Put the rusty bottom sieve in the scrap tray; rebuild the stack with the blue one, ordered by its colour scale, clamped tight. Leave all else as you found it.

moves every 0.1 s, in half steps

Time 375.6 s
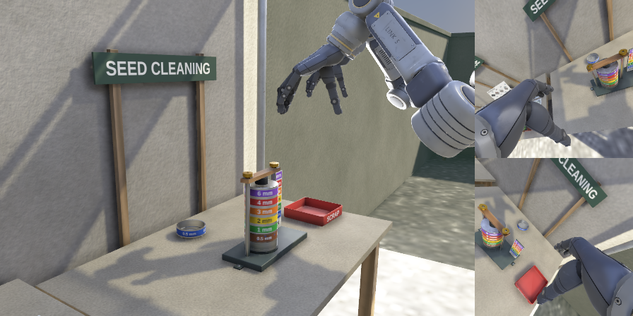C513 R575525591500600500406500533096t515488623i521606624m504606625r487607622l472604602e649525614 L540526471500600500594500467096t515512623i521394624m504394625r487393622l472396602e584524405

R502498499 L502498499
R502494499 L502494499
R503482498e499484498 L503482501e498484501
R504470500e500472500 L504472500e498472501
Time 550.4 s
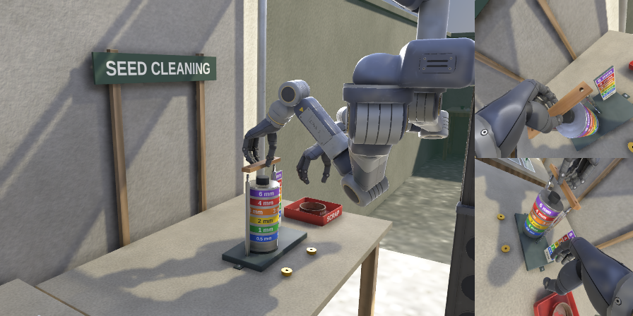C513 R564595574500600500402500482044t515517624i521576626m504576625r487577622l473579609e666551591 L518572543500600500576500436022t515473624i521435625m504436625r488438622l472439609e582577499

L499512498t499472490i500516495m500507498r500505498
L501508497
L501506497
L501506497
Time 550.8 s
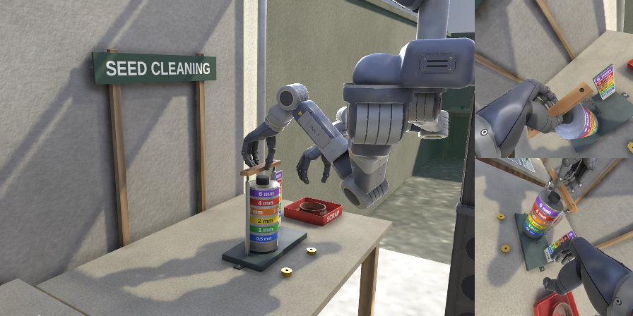C513 R564595574500600500402500482044t515517624i521576626m504576625r487577622l473579609e666551591 L518575543500600501576500435022t515473624i521435625m504436625r487438622l472439609e582579498

L501504497
hold
hold
R501502494 L501500497
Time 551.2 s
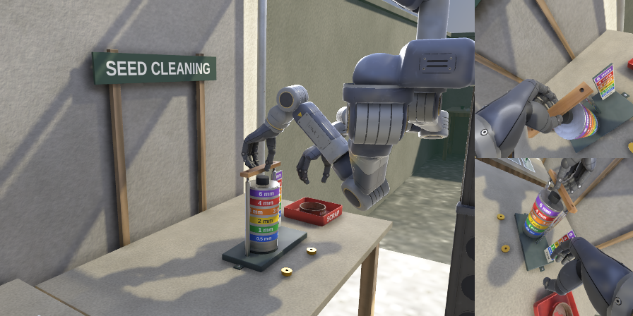C513 R564595574500600500402500482044t515517624i521576626m504576625r487577622l473579609e666551591 L518575543500600501576500435022t515473624i521435625m504436625r487438622l472439609e582579497

R498516479e496504501 L501510497
R493534461 L501520497
R488552443 L501522497
R487566431 L501516497t500479493i500512497m500505498r501504499
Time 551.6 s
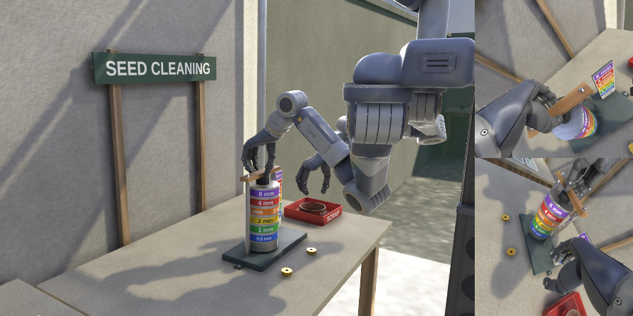C513 R563604566500600499402500482044t515517624i521576626m504576625r487577622l473579609e664555590 L518579543500600501576500435022t515473624i521435625m504436625r487438622l472439609e582581495

R487570427 Lt500493498i500504499m500502499r500501500
R485570425 L501498497t500501500i500499500m500499500r500499500l500499500
R485572425 Lt500502500i500498500m500498500r500498500l500497500
R488572429 L501498497t500503500i500497500m500496500r500497500l500496500
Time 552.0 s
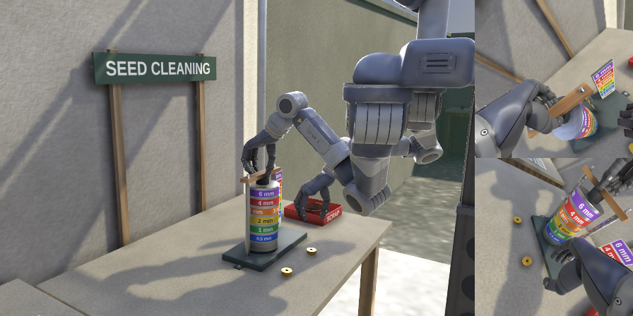C513 R559620550500600499402500482044t515517624i521576626m504576625r487577622l473579609e658569585 L518580543500600501576500435027t515476624i521433626m504434625r487436622l472437609e582582494

R488568436 L501492497t500503500i500496500m500496500r500496500l500495500
R490564446 L502488496t500510500i500489500m500489500r500487500l500486500
R494556463 L501486497t500508500i500492500l500486500
R498544479 L502486496t500505500
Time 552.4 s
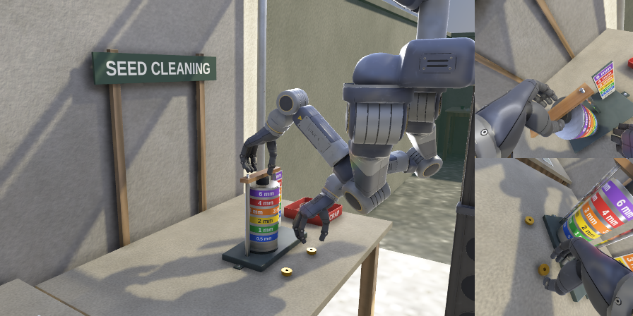C513 R558633540500600500402500482044t515517624i521576626m504576625r487577622l473579609e655580578 L518577543500600501576500435045t515484624i521424626m504424625r487424622l472423609e582581496

R500524490 L517480486
L537474472t500499500m500501500
L563478454m500501500
L580490440500502500500r500501500e551516465
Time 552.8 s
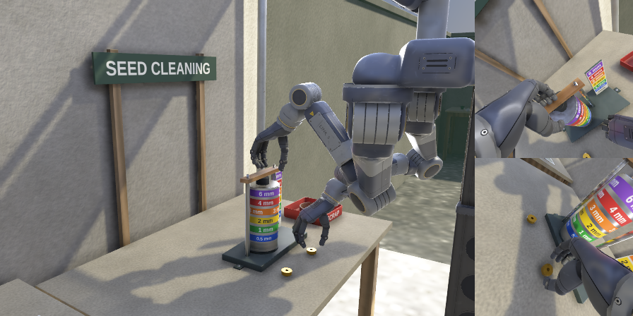C513 R558635539500600500402500482044t515517624i521576626m504576625r487577622l473579609e654581577 L528573536500600501576501435045t515483624i521423626m504424625r487422622l472421609e585581494

L581506435500506500500e561520451
L570520436499510498500e542530437
L542536445497522499500
L517546457497534499500
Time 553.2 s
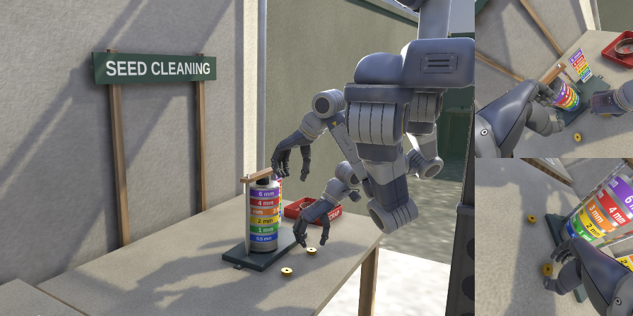C513 R558635539500600500402500482044t515517624i521576626m504576625r487577622l473579609e654580577 L540579524500600501567501425045t515483624i521423626m504424625r487423622l472421609e593588481

L501550466499538498500
L494552470500538500500
L494552473500538500500
L494552473500540500500
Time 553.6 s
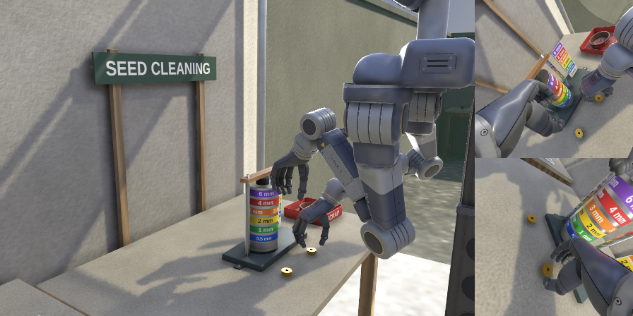C513 R558635539500600500402500482044t515517624i521576626m504576625r487577622l473579609e654580577 L539590518500600500543500409045t515483624i521423626m504424625r487423622l472421609e586597466

L493554471500540500500
L491554472502538499500
L491552472502538499500
L492552474500538500500
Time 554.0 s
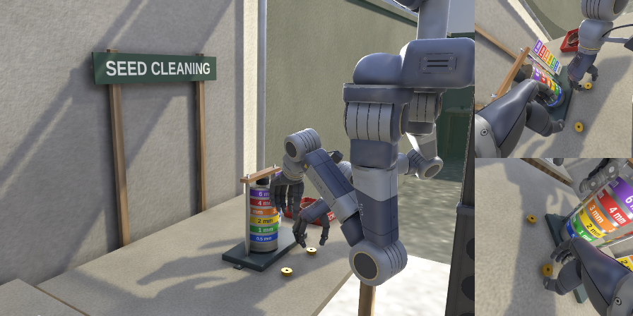C513 R558635539500600500402500482044t515517624i521576626m504576625r487577622l473579609e654580577 L537602513500600500514500401045t515483624i521423626m504424625r487423622l472421609e574603446

L493554476500538500500
L495554475502538499500
L496554476502538499500
L498556482502540499500
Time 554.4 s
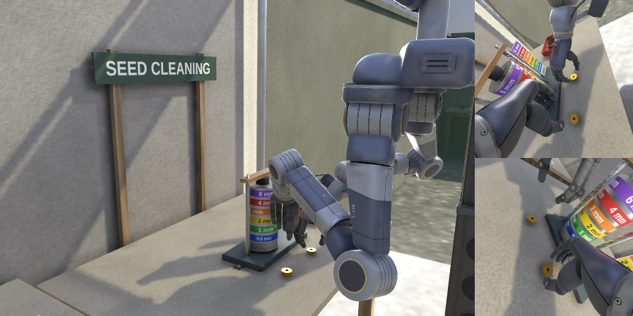C513 R557635539500600500402500482044t515517624i521576626m504576625r487577622l473579609e654580577 L535614508500600500485500401045t515483624i521423626m504424625r487423622l472421609e561600425

L498558489500540500500
L498560494500538500500
L501560497500538500500
L502558499500536500500e501506516
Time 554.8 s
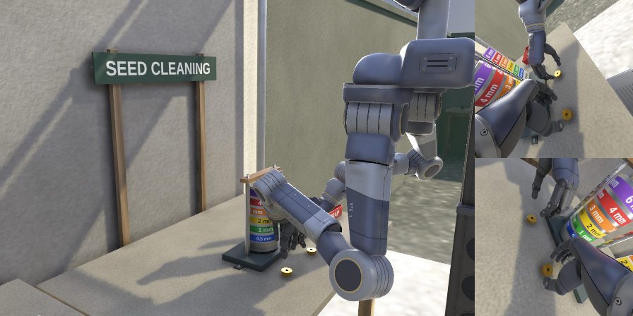C513 R558635539500600500402500482044t515517624i521576626m504576625r487577622l473579609e654580577 L535626507500600500461500408045t515483624i521423626m504424625r487423622l472421609e558599422

L503554498500524500500e507504510
L503546498500510500500
L501526497
hold
